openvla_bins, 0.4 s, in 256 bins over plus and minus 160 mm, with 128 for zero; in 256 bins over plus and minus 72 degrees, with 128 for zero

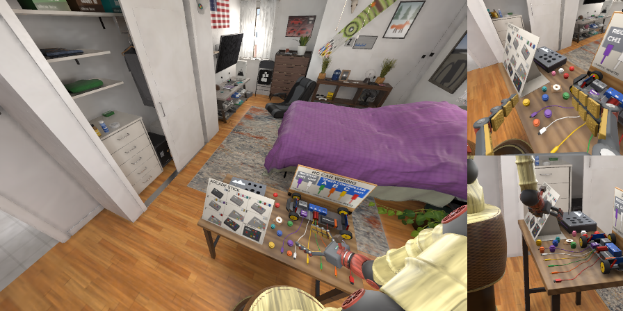R 358 400 775, -48 -3 88, 83 -36 44, 117. Base. Camera 1021, 0 -76 -65

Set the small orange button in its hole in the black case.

115 185 163 126 130 127 113 128 128 128
